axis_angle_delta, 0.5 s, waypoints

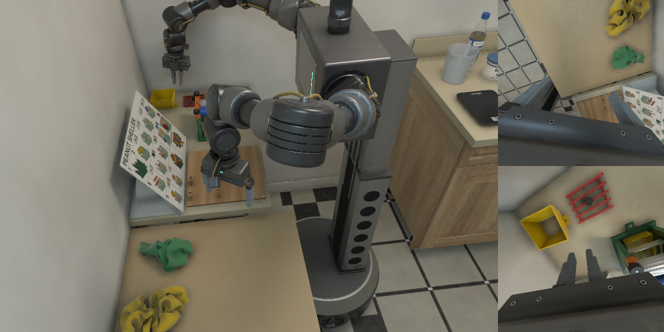R 596 -497 157, 12 1 -99, -96 24 -12, 20. L 401 340 314, 1 0 -100, 84 -54 1, 110. Base. Camera 371 1001 1059, -3 -71 -70, -99 10 -6

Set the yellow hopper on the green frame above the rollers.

right position: 3.9 -6.2 -7.6; rotation: -0.27 -0.25 0.93 8.7
left position: 0.0 0.0 0.0
base: 0.0 0.0 0.0
